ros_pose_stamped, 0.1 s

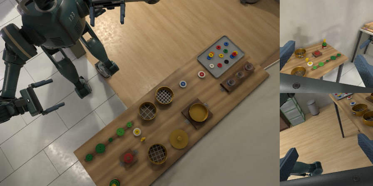R 392 -209 271, 11 93 -36, 98 -15 -9, 110. L 355 131 432, 77 -62 -15, -64 -75 -17, 110. Base. Camera 796 -67 1047, -21 18 -96, 63 77 0
right_pose: {position: {x: 0.3919, y: -0.2090, z: 0.2710}, orientation: {x: -0.644, y: -0.516, z: -0.404, w: 0.396}}
right_gripper: {position: 0.1100}
left_pose: {position: {x: 0.3548, y: 0.1312, z: 0.4319}, orientation: {x: 0.690, y: -0.314, z: 0.630, w: 0.165}}
left_gripper: {position: 0.1100}
base: {forward: 0.0000, left: 0.0000, turn_left: 0.000}

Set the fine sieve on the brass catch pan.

idle: true
